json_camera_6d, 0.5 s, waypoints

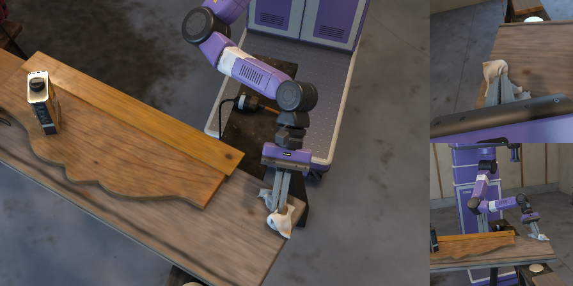R 147 149 1281, -15 98 14, -98 -17 12, 3. Camera 1959, 0 -56 -83
{"arm": {"position": [0.147, 0.149, 1.281], "rotation": [-0.137, 0.120, -0.983, -0.979, -0.170, 0.116], "gripper": 0.003}}

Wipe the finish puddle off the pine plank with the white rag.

{"arm": {"position": [0.100, 0.176, 1.266], "rotation": [-0.138, 0.132, -0.982, -0.979, -0.166, 0.115], "gripper": 0.005}}
